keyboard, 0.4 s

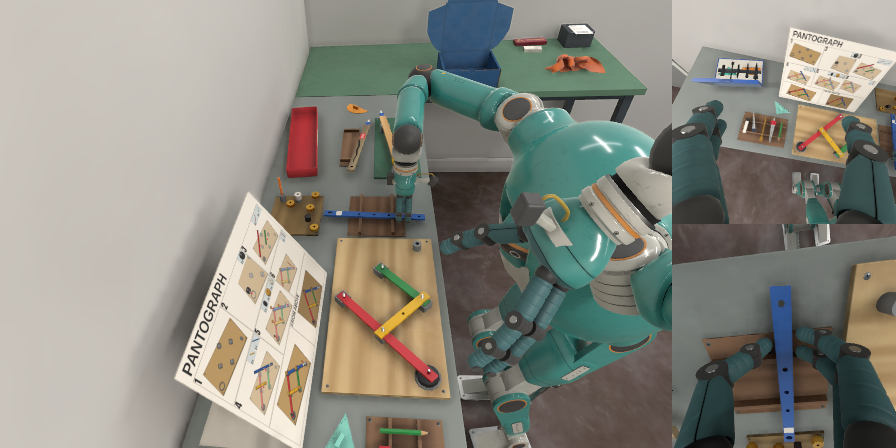R 139 777 869, 1 100 0, -13 0 -99, 26, tips 0 -22 145, 12 21 147, -12 21 146. L 121 375 279, -68 74 1, -5 -6 100, 126, tips 0 75 145, 12 -74 147, -12 -74 147. Base. Camera 809, -4 68 73, 100 6 0

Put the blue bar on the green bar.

R> f3 x2 thumb 0 2 0 index 0 -2 0 middle 0 -2 0
